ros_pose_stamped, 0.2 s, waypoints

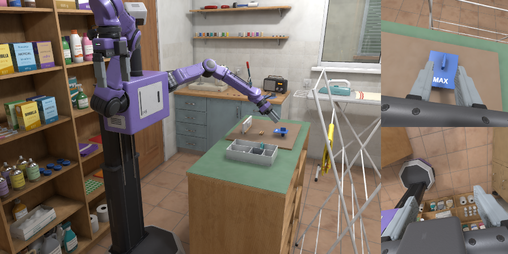R 340 -467 534, 0 0 -100, 0 -100 0, 94. L 611 634 118, 72 2 -70, 2 -100 0, 36. Base. Camera 956 -1131 690, -45 83 -33, 88 47 -2
right_pose: {position: {x: 0.3396, y: -0.4674, z: 0.5342}, orientation: {x: 1.000, y: 0.000, z: 0.000, w: 0.000}}
right_gripper: {position: 0.0940}
left_pose: {position: {x: 0.6110, y: 0.6338, z: 0.1184}, orientation: {x: -0.921, y: -0.011, z: -0.390, w: 0.006}}
left_gripper: {position: 0.0362}
base: {forward: 0.0000, left: 0.0000, turn_left: 0.000}

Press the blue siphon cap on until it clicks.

right_pose: {position: {x: 0.3398, y: -0.4671, z: 0.5343}, orientation: {x: 1.000, y: 0.000, z: 0.000, w: 0.000}}
left_pose: {position: {x: 0.6288, y: 0.6340, z: 0.1001}, orientation: {x: -0.921, y: -0.011, z: -0.390, w: 0.006}}
